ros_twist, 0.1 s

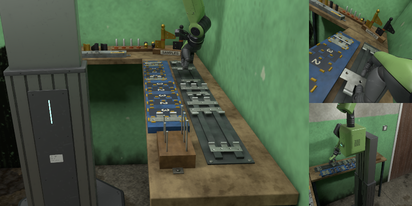R 49 -525 31, -1 14 -99, 99 -10 -3, 12, tips 17 27 107, 18 65 108, 7 44 65, -10 42 58. Base. Camera -1244 -206 406, 92 -14 -37, -15 -99 0

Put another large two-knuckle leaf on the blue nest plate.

twist: {linear: {x: 0.169, y: 0.126, z: 0.042}, angular: {x: 0.04, y: 0.47, z: -0.23}}
gripper: {position: 0.000}
thumb: {thumb_x: 0.000, thumb_y: 0.000, thumb_z: 0.000}
index: {index_x: 0.000, index_y: 0.000, index_z: 0.000}
middle: {middle_x: 0.000, middle_y: 0.000, middle_z: 0.000}
ring: {ring_x: 0.000, ring_y: 0.000, ring_z: 0.000}
cmd_vel: {linear: {x: 0.000, y: 0.000}, angular: {z: 0.00}}
